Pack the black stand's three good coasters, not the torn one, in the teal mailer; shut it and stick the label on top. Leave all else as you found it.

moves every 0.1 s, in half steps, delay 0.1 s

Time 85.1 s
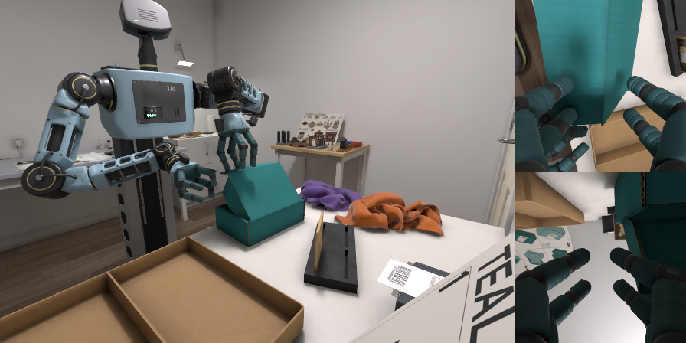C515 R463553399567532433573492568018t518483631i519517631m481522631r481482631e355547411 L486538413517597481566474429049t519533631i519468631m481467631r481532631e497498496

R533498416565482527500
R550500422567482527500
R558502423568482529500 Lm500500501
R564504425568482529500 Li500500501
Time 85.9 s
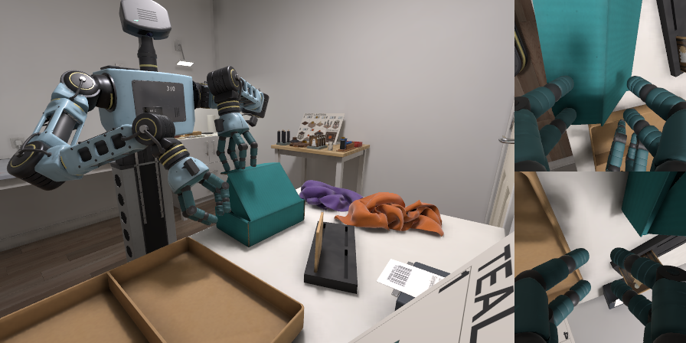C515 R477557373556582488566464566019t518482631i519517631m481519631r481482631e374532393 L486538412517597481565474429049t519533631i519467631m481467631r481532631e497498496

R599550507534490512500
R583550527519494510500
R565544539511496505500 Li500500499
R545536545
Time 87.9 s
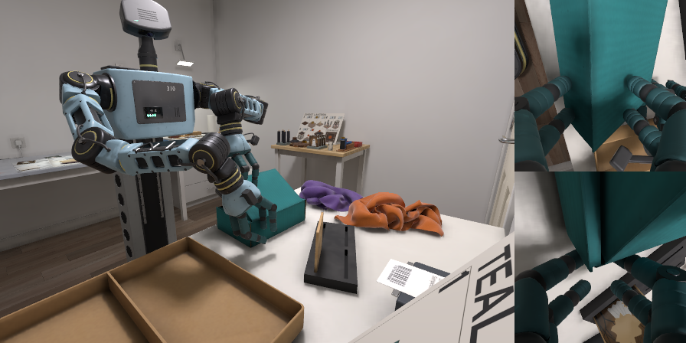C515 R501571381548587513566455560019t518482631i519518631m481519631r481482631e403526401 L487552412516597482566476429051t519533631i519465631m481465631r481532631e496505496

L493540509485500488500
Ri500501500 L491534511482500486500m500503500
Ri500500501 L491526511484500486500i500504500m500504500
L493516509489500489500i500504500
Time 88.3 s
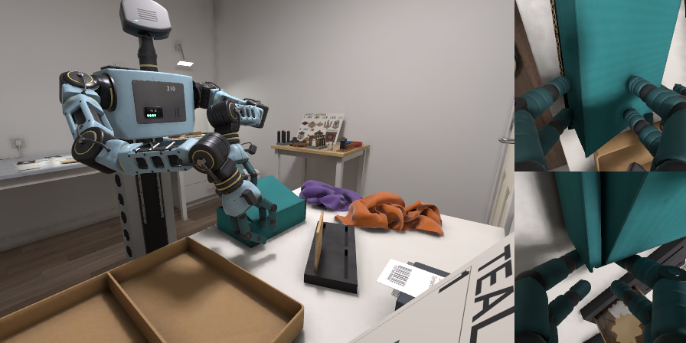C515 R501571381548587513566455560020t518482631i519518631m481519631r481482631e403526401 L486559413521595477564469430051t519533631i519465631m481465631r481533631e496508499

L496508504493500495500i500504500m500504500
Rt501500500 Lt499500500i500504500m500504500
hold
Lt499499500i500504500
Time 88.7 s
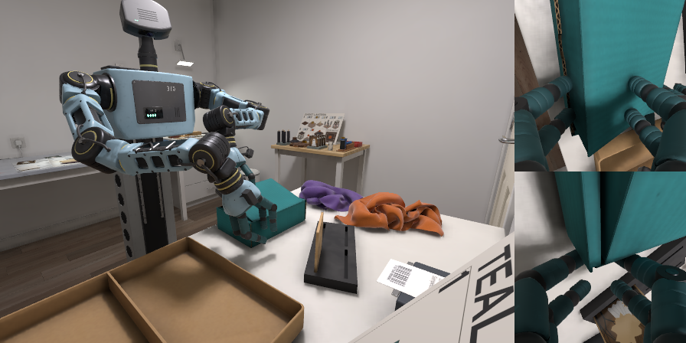C515 R501571381548587513566455560020t519482631i519518632m481519631r481482631e403526401 L485561414525593473563463432051t519534631i519467631m481466631r481534631e497510501

Rt500500501
L500500500502500502500t500499500i500503500r500499500
L500500502505500506500
L498500502511500511500t500501500i500501501m500501500r500501500
L496502504520500518500i500500501
Rt500500499i500500499 L495504507527500523500t500503500i500498500m500498500r500503500
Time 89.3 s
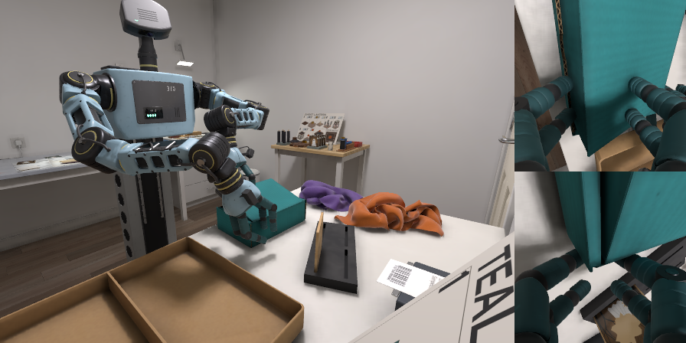C515 R501571381548587513566455560020t519482632i519518632m481519631r481482631e403526401 L485561414523594475564466431051t518534631i519467631m481467631r481534631e497510500

L495506507529500527500i500497500m500497500
L493506507531500529500t501504500i500495500m500495500r500504501
L493508509531500529500i500496500
L495512507529500527500
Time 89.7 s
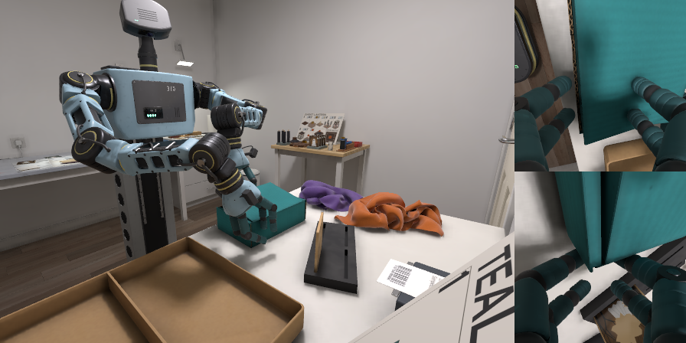C515 R501571381548587513566455560020t519482631i519518631m481519631r481482631e403526401 L484562415510599490567486427056t518537631i519465631m481465631r481538631e494509496

L497514506523500522500
L496512504516500514500t500499500r500499500
hold
Lr500497500
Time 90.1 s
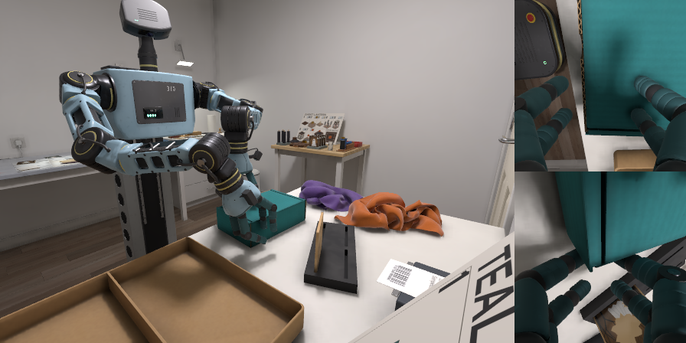C515 R501571381548587513566455560020t519482631i519518631m481519631r481482631e402526401 L484563416497600503568504427061t519539631i519462631m481462631r481542631e490508491

L498504502502500502500r500495500
L498504502r500494500
Ri500500501 Lr500493500
R498496500 L496500504t499502500i500498500m500498500r500495500
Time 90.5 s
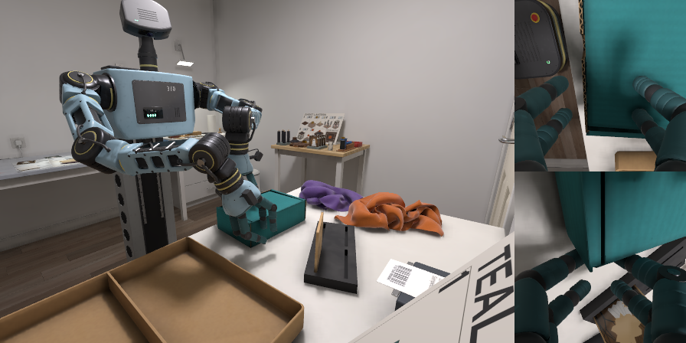C515 R501571381548587513566455560020t519482631i519518631m481519631r481482631e402526401 L484564416496600504568506427060t519538631i519462631m481462631r481542631e489508490

R491484491 L497486512500500500500
R484468480500498500500 L500464520498500498500t499506500i500495500m500495500r500499501e522484516
R468440467 L511432529493498495500r500503500
R451416459500496498500t500499500i500501499r500499500 L526408539491496493500t500503500r500504500
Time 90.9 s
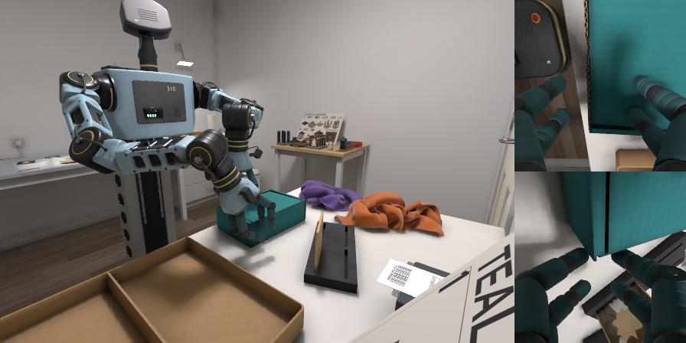C515 R499568379548587513565455561020t519482631i519518632m481519631r481482631e402525400 L484561417497600503568505427066t518542631i519459631m481460631r481539631e491508491

R435398457500498498500 L567406541493496493500r500504500
R420394452504502496500t500496500i500504499m500503500r500496500 L603416537498498496500
R408424430514514482500i500503500 L612436528
R399460402525526467500 L597452522
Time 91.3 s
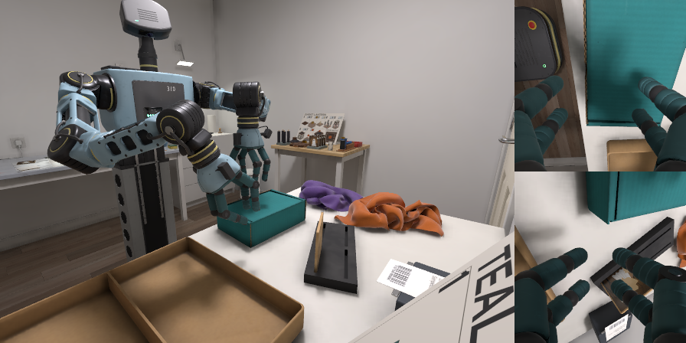C515 R489552371550586513565453560024t519480631i519520631m481520631r481480631e395523394 L495547423500600500569500428070t518544631i519457631m481458631r481542631e498502499

R394488379533534456500 L562472513
R391498367539536449500 L531484507
R385504368545536449500i500501500
R384506376545534449500
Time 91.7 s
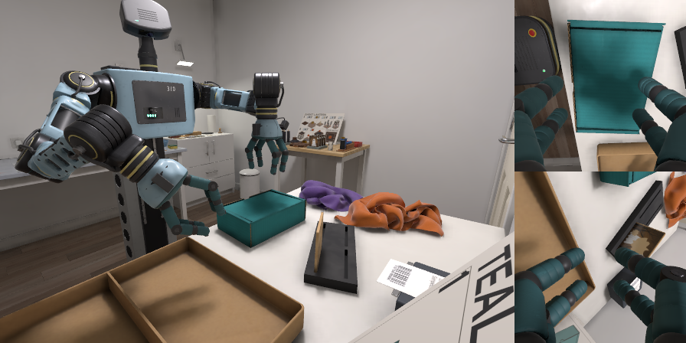C515 R473549353570569518559429538027t519478631i519521631m481522631r481478631e378528391 L505542425500600500569500428070t518544631i519457631m481458631r481543631e500498501

R392506399541528455500 L500498504
R410506427532522464500
R439504460520514478500
hold
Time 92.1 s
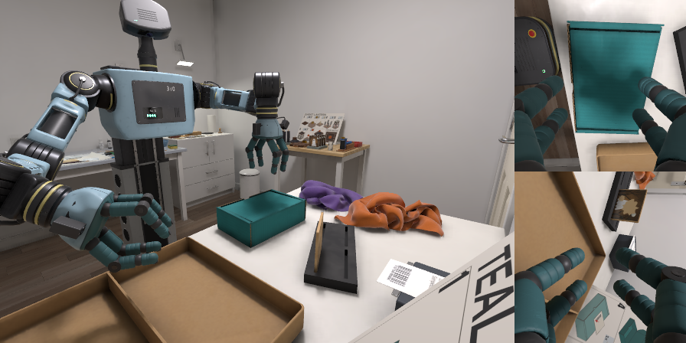C515 R457550336587546519544411512028t519478631i519522631m481522631r481478631e369530391 L505542425500600500569500428070t518544631i519457631m481458631r481543631e500498501

R488500497504502496500
hold
R500498502
R500498502
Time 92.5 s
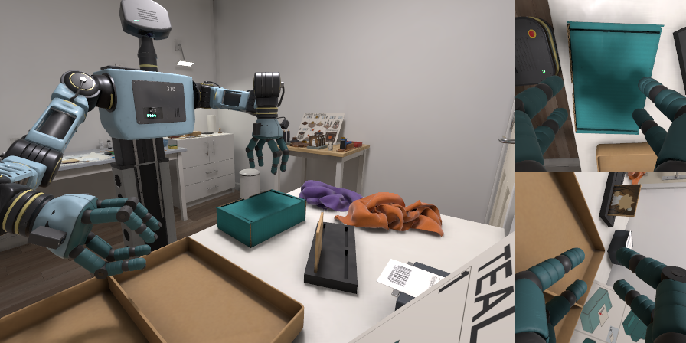C515 R455550335589542519541409509028t519478631i519522631m481522631r481478631e368531392 L505542425500600500569500428070t518544631i519457631m481458631r481543631e500498501

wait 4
R500498504 L502500504
hold
L502500504
R500496504
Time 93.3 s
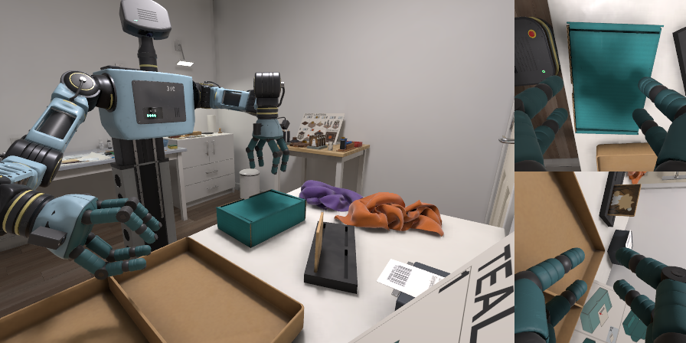C515 R455550335589542519541409509028t519478631i519522631m481522631r481478631e368531392 L506542425500600500569500428070t518544631i519457631m481458631r481543631e500498501

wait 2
R500498504
B503498504
B511492514
B522485529
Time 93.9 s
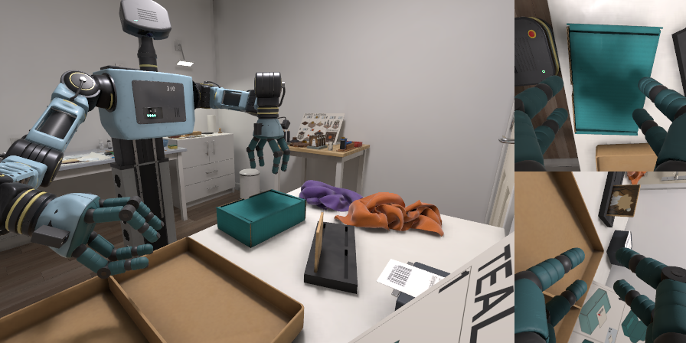C515 R457550335588542520541409509028t519478631i519522631m481522631r481478631e369531391 L506542425500600500570500429070t518544631i519457631m481458631r481543631e500498501

B533478544
B541473555
B547470561
B548469563
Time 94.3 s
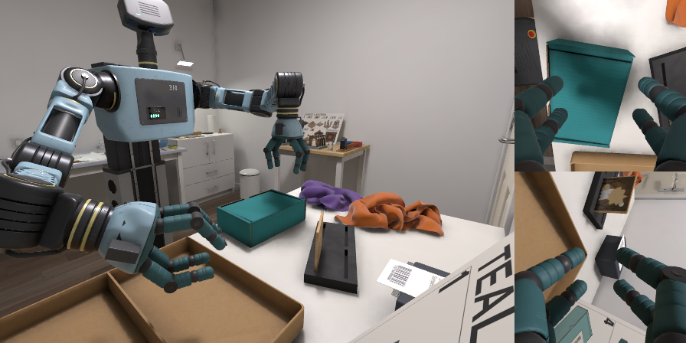C515 R485551328585542532540409515028t519478631i519522631m481522631r481478631e388531374 L522542424500600500579500439070t518544631i519457631m481458631r481543631e504498499

B546470560
B541474554
B533479543
B522485530
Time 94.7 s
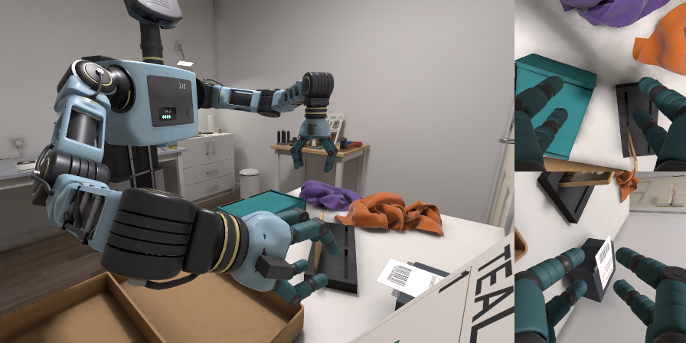C515 R521551325578542546537409521028t519478631i519522631m481522631r481478631e418531354 L541542426500600500589500454070t518544631i519457631m481458631r481543631e511498498

B510493514
hold
hold
hold
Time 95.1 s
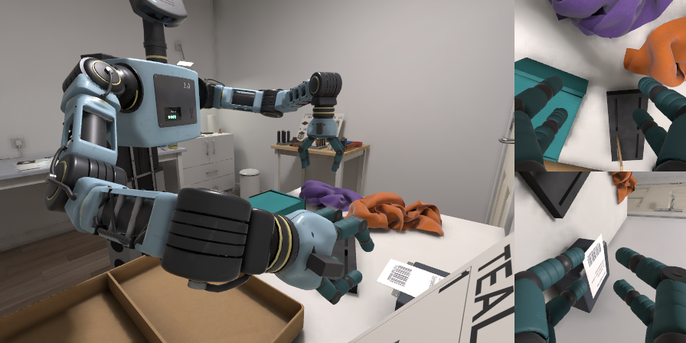C515 R529550326576542549536409523028t519478631i519522631m481522631r481478631e427531348 L544542428500600500590500457070t518544631i519457631m481458631r481543631e513498498

hold
hold
hold
hold
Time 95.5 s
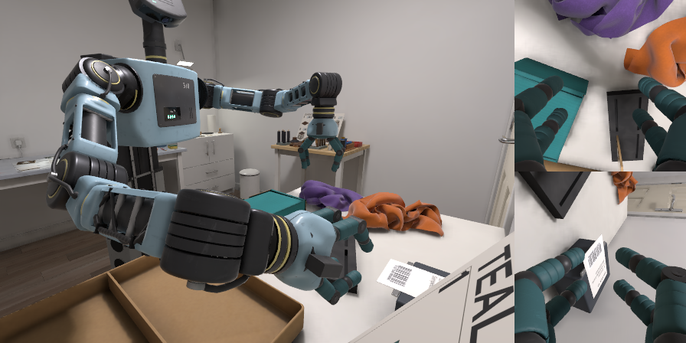C515 R529551326576542549536409523028t519478631i519522631m481522631r481478631e428531349 L545542428500600500590500457070t518544631i519457631m481458631r481543631e513498497

R503506508
R513522511i500499500
R528542517t500504499i500494499m500495499r500505499
R537554522t500499500i500500501m500501500r500499500
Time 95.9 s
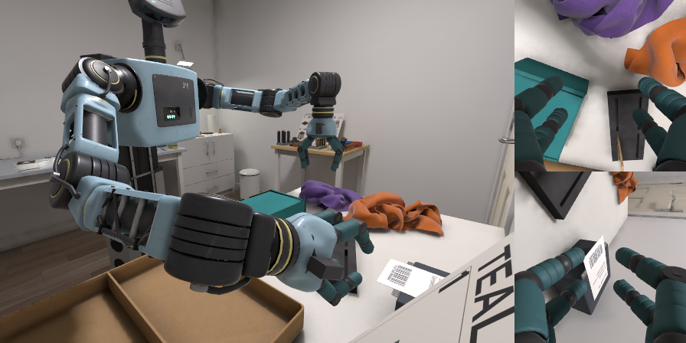C515 R530552327576542549536409523028t519478631i519522631m481522631r481478631e429531349 L545542428500600500590500457070t518544631i519457631m481458631r481543631e513498497

R543554527t500504499i500494499m500494499r500506499
R545546529t500499501i500501501m500501501r500499501
R546532531t500504499i500494498m500495499r500506499
R544522531t500501501i500501501m500501501r500500501
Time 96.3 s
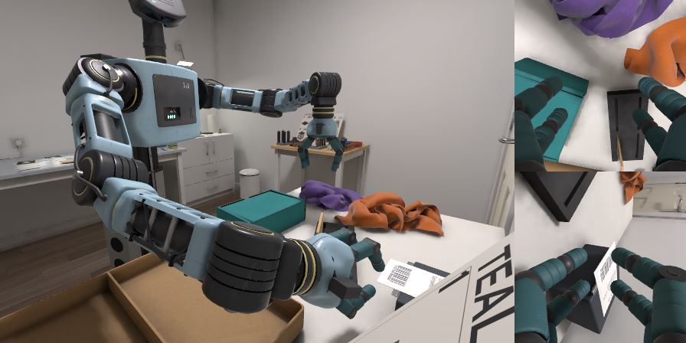C515 R537561331576542549535409523023t519480631i519519631m481519630r481481631e435530352 L545542428500600500590500457070t518544631i519457631m481458631r481543631e513498497

R537512526t500503500i500495499m500495499r500505499
R526506521t500500501i500502501m500501501r500498501
R516502514t500499500
hold
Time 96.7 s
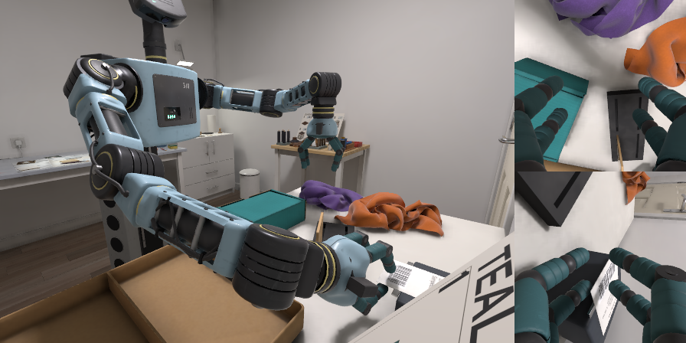C515 R543564334576542549536409523019t519482631i519517631m481517630r481483631e441528354 L545542428500600500590500457070t518544631i519457631m481458631r481543631e513498497

hold
R498496504t500505500i500495500m500495500r500505500
Rt500504500
Rt500505500m500495500
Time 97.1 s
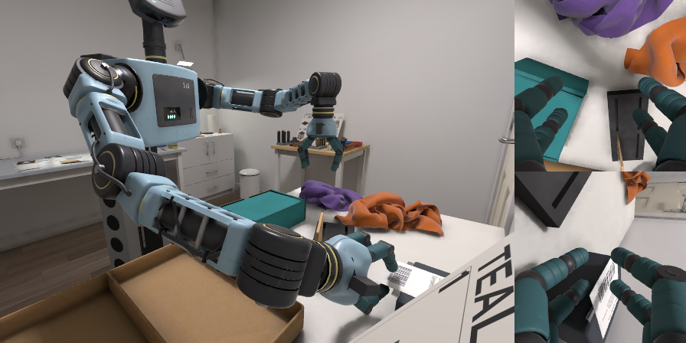C515 R544564335576542549536409523018t519483631i519517631m481516631r481483631e442528355 L545542428500600500590500457070t518544631i519457631m481458631r481543631e513498497

Rt500505500i500495500m500495500r500505500
Ri500495500m500495500r500505500
Rt500505500i500495500m500495500r500505500
Rt500505500i500495500m500495500r500505500
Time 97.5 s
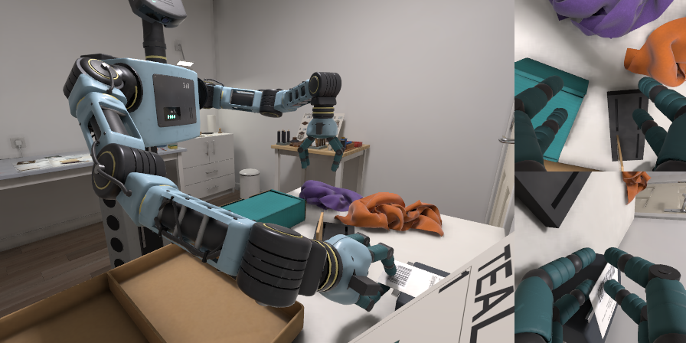C515 R544564335576542549536409523006t519488631i519511631m481511631r481489631e442528355 L545542428500600500590500457070t518544631i519457631m481458631r481543631e513498497

Rt500505500i500495500m500495500r500505500
Rt500505500i500495500m500495500r500505500
Rt500501500i500497499m500497499r500503499
Rt500504498i500492496m500492496r500508496
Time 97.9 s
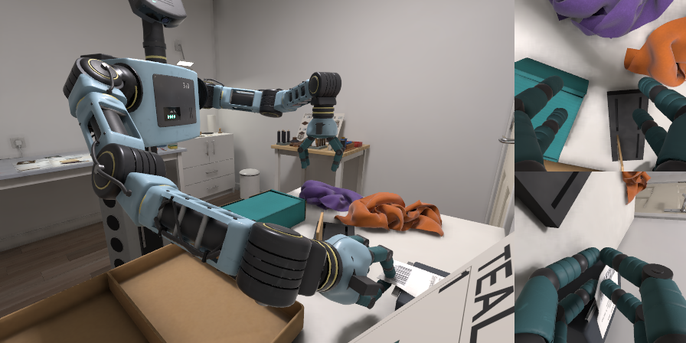C515 R544564335576542549536409523000t519493631i519507632m481507632r481493632e442528355 L545542428500600500590500457070t518544631i519457631m481458631r481543631e513498497

Rt500501498i500496497m500496497r500504497
hold
Rm500496498
hold
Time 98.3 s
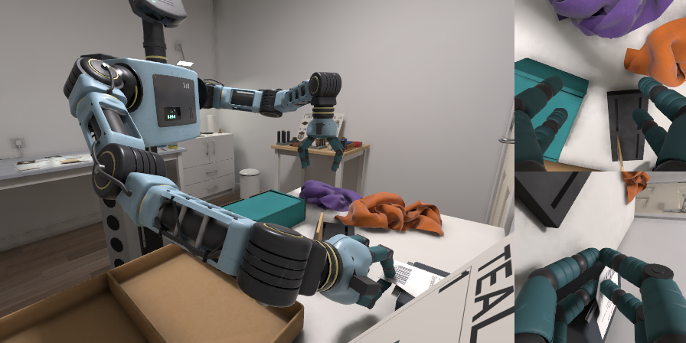C515 R544564335576542549536409523000t519493630i519506630m481507631r481493630e442528355 L545542428500600500590500457070t518544631i519457631m481458631r481543631e513498497

hold
hold
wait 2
R490492501 L502496518498500500500t500488500i500511500m500512500r500489500
R484486500 L512494533492498501500
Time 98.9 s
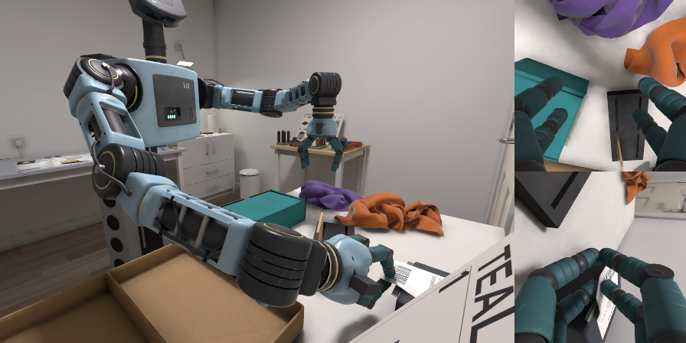C515 R544564335576542549536409523000t519493630i519506630m481507631r481493630e442528355 L545542428500600500590500457070t518544631i519457631m481458631r481543631e513498497

R473472497 L530494539481498508500t500488500i500511500m500512500r500489500
R465454496 L546498535469498513500t500488500i500512500m500512500r500488500
R468424500 L547502525468498516500t500488500i500512500m500512500r500488500
R476402503 L538508516473498513500t500488500i500513500m500512500r500487500
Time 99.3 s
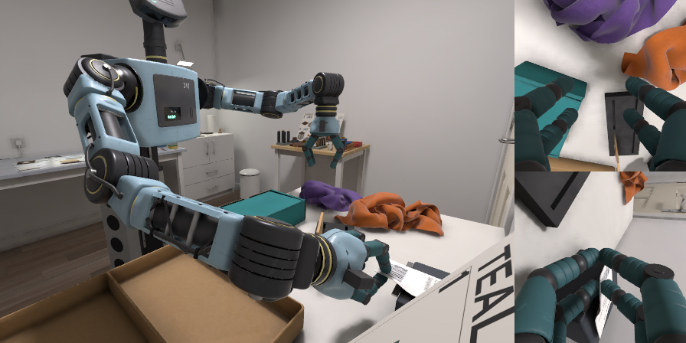C515 R541560334576543549536410523000t519493630i519506630m481507631r481493630e438530354 L549541433496600492591500458045t518530631i519469632m481470631r481531632e513499503

R483384506 L523508510483498508500t500488500i500513500m500513500r500487500
R483380512 Lt500489500i500513500m500512500r500487500
R479398547500490498500 Lt500493497i500512496m500512496r500488496
R473426585500482498500 Lt500496500i500505500m500505500r500495500
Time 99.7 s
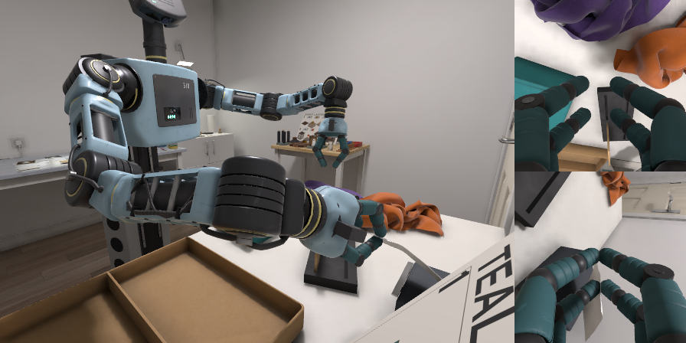C515 R538544334576543548536410523000t519493630i519506630m481507631r481493630e433530351 L554543434490597480591500458015t518515631i519484632m481484631r481516632e513501506

R467456622500478500500 Lt500492497i500513495m500512495r500487495
R463478643502478500500 Lt500484493i500523488m500522488r500477488
R461488653502478500500e462538520 L498500502t500499500i500503499m500503499r500497499
R460492651502480500500 Lt500504502i500494502m500495502r500505502
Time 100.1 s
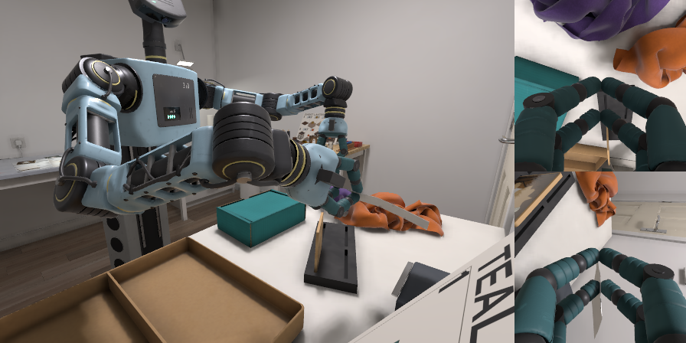C515 R533534350572543555534410527000t519493630i519506630m481507631r481493630e428534351 L554543434491597479591500459000t518507629i519495629m481494628r481506629e513501506

R464496631502482500500 Li500494503m500494503
R471498604502486500500 Lm500496502
R481498566
hold
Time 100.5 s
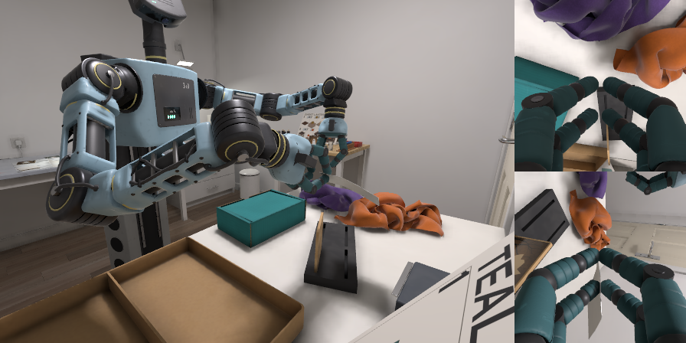C515 R528533372567543561531410530000t519493630i519506630m481507631r481493630e422539354 L554543434491597479591500459004t518510631i519490631m481490631r481510631e513501506

hold
hold
R498500502
hold
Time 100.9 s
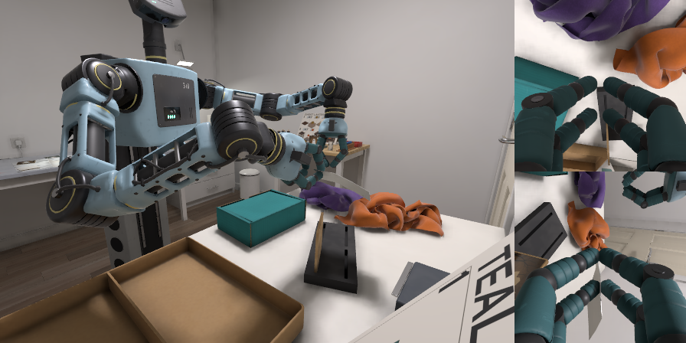C515 R526533376565543563531410530000t519493630i519506630m481507631r481493630e421540355 L554543434491597479591500459005t518510631i519489631m481489631r481510631e513501506

hold
hold
R500500502
hold
R500500502
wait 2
B498503496
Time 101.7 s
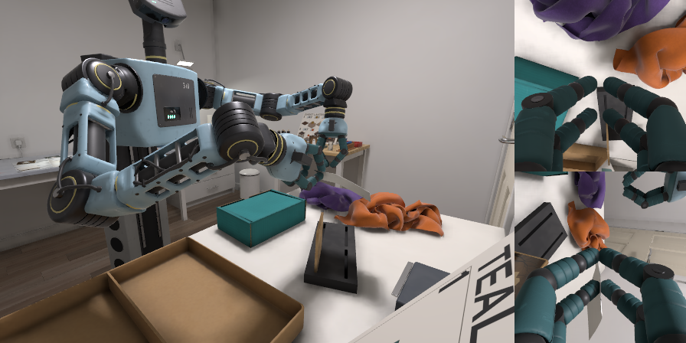C515 R527533376565543563531410530000t519493630i519506630m481507631r481493630e422540355 L554543434491597479591500459005t518510631i519489631m481489631r481510631e513501506

B492510484
L496498504 B483520467
B476530452
B471538441
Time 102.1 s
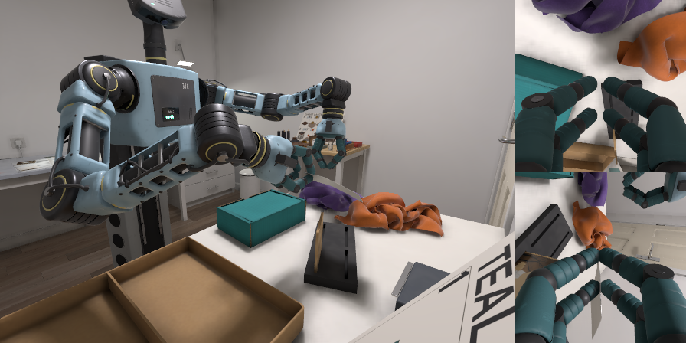C515 R519534375569543558533409527000t519493630i519506630m481507631r481493630e414540360 L549543431489597480588500452005t518510631i519489631m481489631r481510631e514501507

B468542435
B467542433
B469540437
B473535445
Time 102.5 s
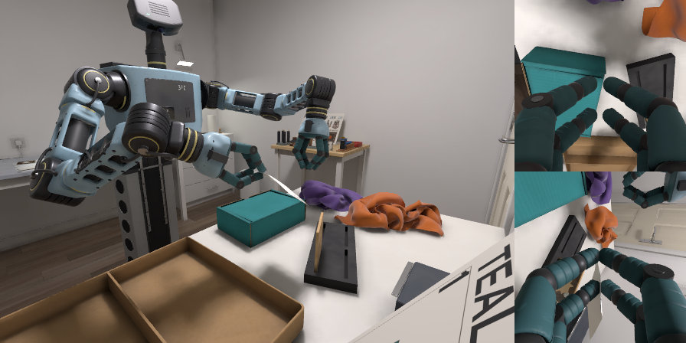C515 R493533378579543544537410521000t519493630i519506630m481507631r481493630e390540382 L535543427486597482577500436005t518510631i519489631m481489631r481510631e515501507

B479526458
B487516474
hold
hold
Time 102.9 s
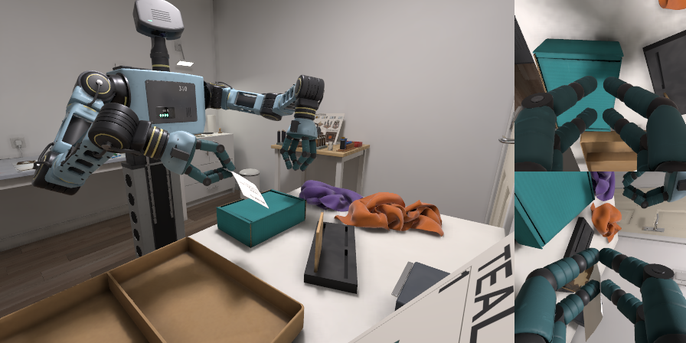C515 R480533382584543535539410517000t519493630i519506630m481507631r481493630e376540400 L527543426484597484570500428005t518510631i519489631m481489631r481510631e515501507

hold
hold
hold
hold
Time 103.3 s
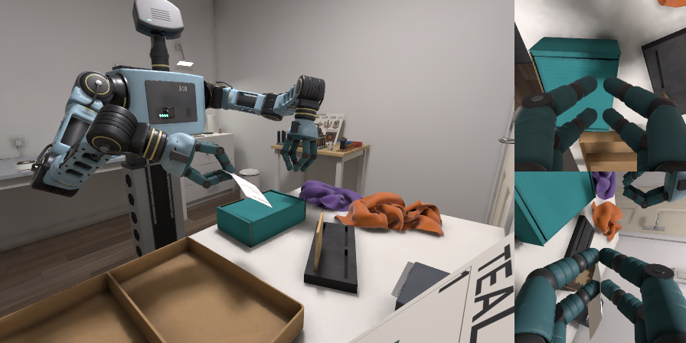C515 R481533381583543535539410516000t519493630i519506630m481507631r481493630e375540400 L527543425484597484570500428005t518510631i519489631m481489631r481510631e515501507

hold
hold
hold
hold
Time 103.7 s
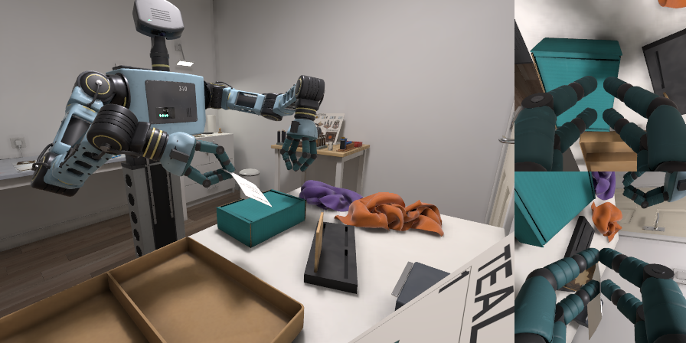C515 R481533381583543535539410516000t519493630i519506630m481507631r481493630e375540400 L527543425484597484570500428005t518510631i519489631m481489631r481510631e515501507

hold
R499498526500498500500
R500500554500494500500
R503502596500490500500
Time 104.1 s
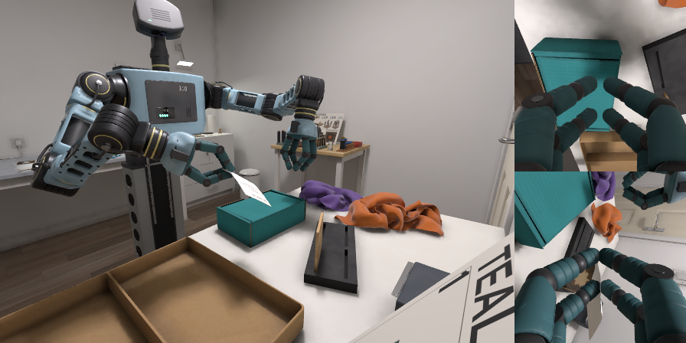C515 R481533383583543535539410517000t519493630i519506630m481507631r481493630e375540400 L527543425484597484570500428005t518510631i519489631m481489631r481510631e515501507

R506502630500488500500
R509504652500486498500
R509506656500486498500
R507506636
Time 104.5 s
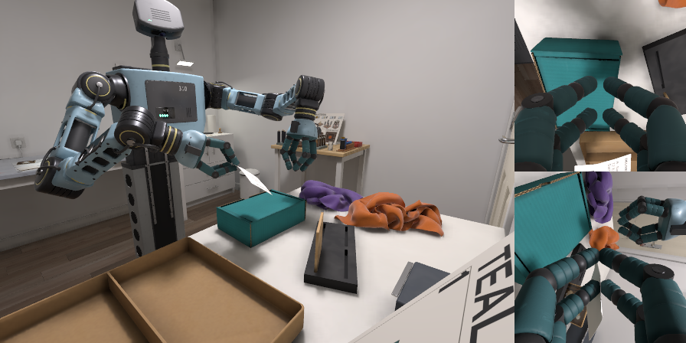C515 R482534403581543540538410519000t519493630i519506630m481507631r481493630e373544404 L527543425484597484570500428005t518510631i519489631m481489631r481510631e515501507

R504506608502492500500
R501504568
hold
hold
